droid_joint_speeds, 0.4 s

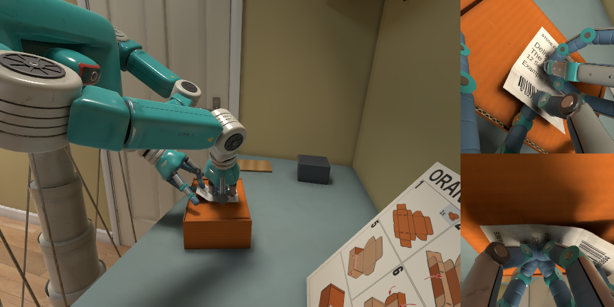R joints 64 17 -69 59 94 -62 -104, 489 20 89, -12 49 -86, -82 44 36, 0, tips 0 -7 121, 5 0 122, 0 7 122, -6 0 122. L joints 61 10 -90 95 12 -100 -66, 433 11 99, 74 16 -65, 63 15 76, 0, tips 0 4 123, 84 0 118, 0 -5 123, -85 0 118. Torso joints 543. Base. Camera 605 -529 373, -16 94 -30, 98 18 2

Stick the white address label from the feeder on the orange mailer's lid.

[0.09, -0.08, 0.07, -0.21, 0.06, -0.09, -0.10, 1.00, 0.000, 0.003, -0.003, -0.008, 0.000, -0.005, 0.000, -0.012, -0.006, 0.009, 0.000, -0.005, 0.00, 0.00, 0.00, 0.00, 0.00, 0.00, 0.00, 1.00, 0.000, 0.000, 0.000, 0.000, 0.000, 0.000, 0.000, 0.000, 0.000, 0.000, 0.000, 0.000, 0.000, 0.000, 0.000, 0.000]
